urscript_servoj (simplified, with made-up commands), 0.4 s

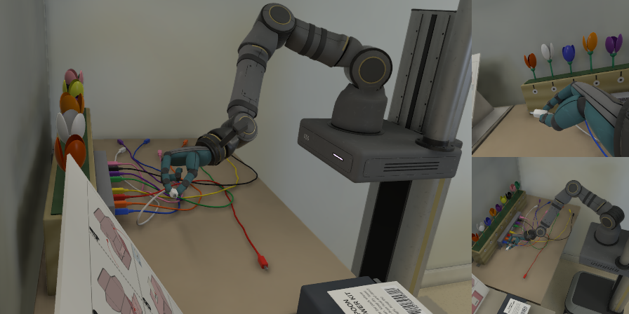R joints 23 68 47 102 -15 -38 25, 596 244 109, 32 81 -50, 95 -28 15, 0, tips 13 30 104, 16 47 106, 6 38 53. Torso joints 588. Base. Camera 740 908 413, -34 -88 -33, -94 33 10
servoj([0.3976, 1.1855, 0.8144, 1.7784, -0.2563, -0.6589, 0.4438])
rq_move(254)
set_thumb([0.013, 0.030, 0.104])
set_index([0.016, 0.047, 0.106])
set_middle([0.006, 0.038, 0.053])
set_torso([0.588])
set_base([0.000, 0.000, 0.0000])

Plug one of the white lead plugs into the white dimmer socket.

servoj([0.3957, 1.1537, 0.7753, 1.8867, 0.0312, -1.0044, 0.3739])
rq_move(255)
set_thumb([0.017, 0.048, 0.096])
set_index([0.017, 0.028, 0.097])
